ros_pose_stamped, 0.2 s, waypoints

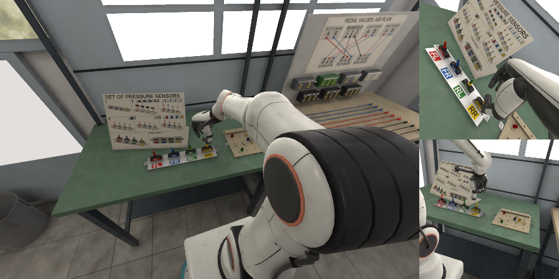R 554 7 963, 1 1 -100, 93 38 1, 9, tips 24 45 155, 25 89 157, 9 62 105, -14 57 94, -30 56 85. Base. Camera 19 132 1492, 68 -21 -70, -30 -95 0
pose: {position: {x: 0.5535, y: 0.0065, z: 0.9632}, orientation: {x: 0.559, y: 0.829, z: 0.009, w: 0.000}}
gripper: {position: 0.0087}
thumb: {thumb_x: 0.0241, thumb_y: 0.0451, thumb_z: 0.1550}
index: {index_x: 0.0247, index_y: 0.0885, index_z: 0.1571}
middle: {middle_x: 0.0091, middle_y: 0.0617, middle_z: 0.1054}
ring: {ring_x: -0.0137, ring_y: 0.0575, ring_z: 0.0936}
little: {little_x: -0.0305, little_y: 0.0558, little_z: 0.0847}
base: {forward: 0.0000, left: 0.0000, turn_left: 0.000}

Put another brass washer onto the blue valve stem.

pose: {position: {x: 0.5511, y: -0.0260, z: 0.9627}, orientation: {x: 0.622, y: 0.783, z: 0.004, w: 0.002}}
thumb: {thumb_x: 0.0242, thumb_y: 0.0448, thumb_z: 0.1550}
index: {index_x: 0.0246, index_y: 0.0881, index_z: 0.1569}
middle: {middle_x: 0.0090, middle_y: 0.0620, middle_z: 0.1049}
little: {little_x: -0.0300, little_y: 0.0558, little_z: 0.0841}
base: {forward: 0.0000, left: 0.0001, turn_left: 0.000}
